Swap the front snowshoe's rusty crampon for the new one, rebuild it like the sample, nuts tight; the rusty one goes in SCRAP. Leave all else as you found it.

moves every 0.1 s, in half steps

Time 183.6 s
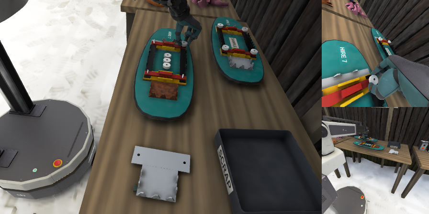C548 R534607433499600499583501556019t516530621i524564623m506566623r492529565l483531557e491553415

R500500498502388501500
R500500498502388501500
R500500498502390501500
R501500498500390502500
R501500498500390502500
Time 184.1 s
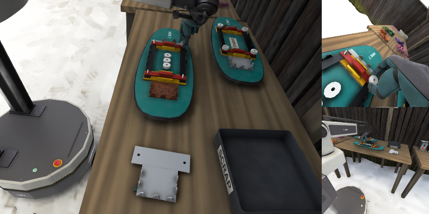C548 R534607433500600500491500600020t516529622i524563623m506565623r492529565l483531557e518553409

R501498498500404502500
R501496498500446502500
R500494498
hold
R500500498498500500500t500513496i499494499r500500498
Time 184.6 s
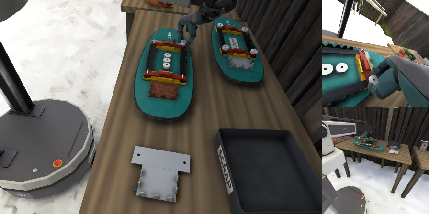C548 R534606433500600501440499580020t516529622i524563623m506565623r492529565l483531557e529553414

hold
hold
R500482498500502500500
R500466498500508500500
R492466494500534500500
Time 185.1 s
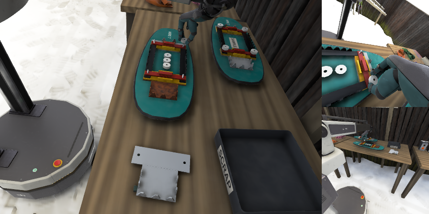C548 R534603433500600500442500581020t516529622i524563623m506565623r492529564l483531557e528549414

R485478489500564500500
R480488486500582500500
R478496487500588500500
R478500487500590498500
R479500489500588498500
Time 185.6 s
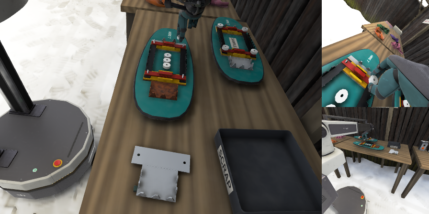C548 R529600430499600500503500600020t516529622i524563623m506565623r492529564l483531557e505547405

R478502487500590500500
R478502487500590498500
R478502487500590498500
R478502487500590498500
R480502486500590498500
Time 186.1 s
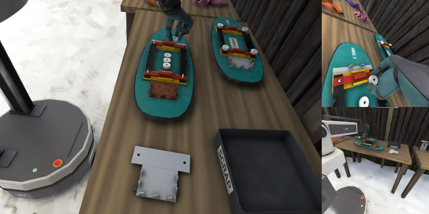C548 R523600427499600501583500556020t516529622i524563623m506565623r492529564l483531557e478547410

R481504488498588499500
R481514488498582500500
R485526489498570499500
R492542494498542499500
R500552498
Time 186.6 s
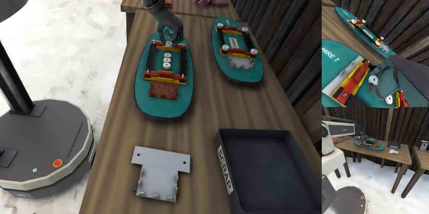C548 R518605424500600501600500493020t516529622i524563623m506565623r492529564l483531557e466551422

R502542500
R501524498
R500510498
R500504498
hold
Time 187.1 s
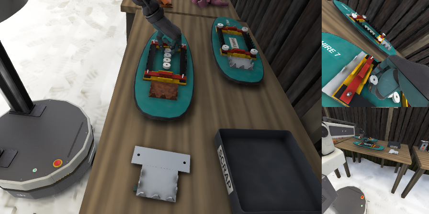C548 R518612424500600500600500492020t516529622i524563623m506565623r492529564l483531557e466556422

hold
Rt499510497i499495499m500494498
Rt500503499i500498500m500498499r500500499
Rt500499500i500501500m500501500r500500499
Rr499500500
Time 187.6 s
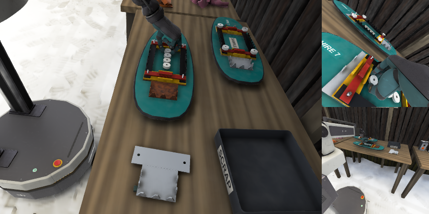C548 R518612424500600500600500492022t516528622i525564623m506566623r492529564l483531557e466556422

Rt500499500i500501500m500501500r499500500
Ri500501500r500500499
Rt500497500i500503500m500503500r500500499
Rt500495500i500507500m500506500r500500503l500499504
Ri499506500m500505500r500499505l499500505
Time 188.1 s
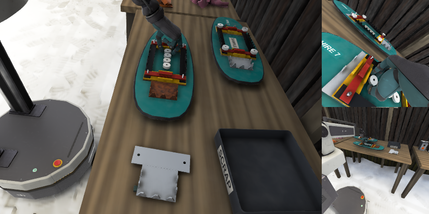C548 R518612424500600500600500492031t516524622i525569624m507571623r492528566l483531559e466556422

Rt500498500r499502509l500500506
Rl500500506
Rr499503507l500501509
Rr500501503l500501503
Rr500501503l500501502
R502498500l500501502
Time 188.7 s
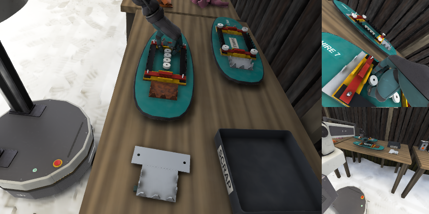C548 R518612424500600500600500492034t515523622i524571623m507573623r491531577l482532567e466556422

R502490500l500501504
R501480498
R500464498
R500454498
R500460500
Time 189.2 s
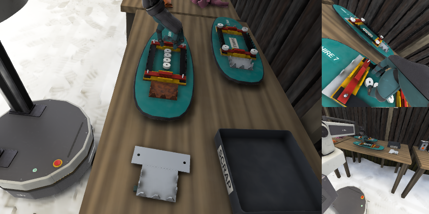C548 R518605424500600500600500492034t515523622i524571623m507573623r491532578l482532570e465550422

R502474500
R501488498
hold
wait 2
Rt500499501i500502500m500499499
Rt499492502i498510500m499491496
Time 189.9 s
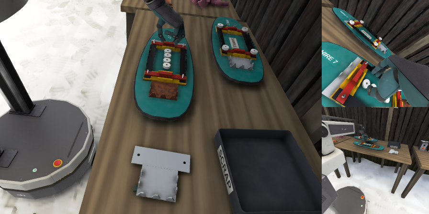C548 R518601424500600500600500492034t515523622i524572623m507572623r491532578l482532570e465547422

Rt499481502i496521498m498481488
Rt500473500i494526496m499470473
Rt500475498i494522495m501476472
Rm501485478
hold
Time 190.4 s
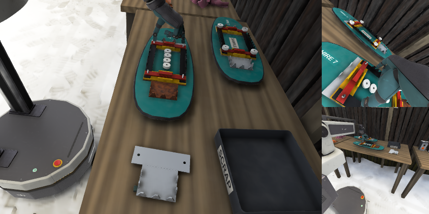C548 R518601424500600500600500492064t515492622i516602619m506539592r491532578l482532570e465547422

Ri499501500m500497495
hold
hold
R503500512t500504500i500497501
R504502526t500508500i500494502
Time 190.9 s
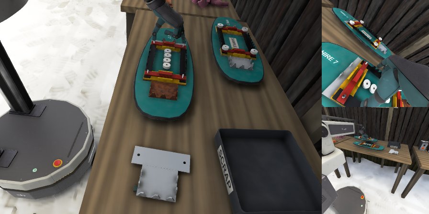C548 R518601425500600500600500492065t515490622i515603619m506536587r491532578l482532570e466547423

R506510542t500510500i500491502
R506518550t500510500i499490503
R504524532t500510495i499492499
R502524510t500511488i500491493
R502516500t500509488
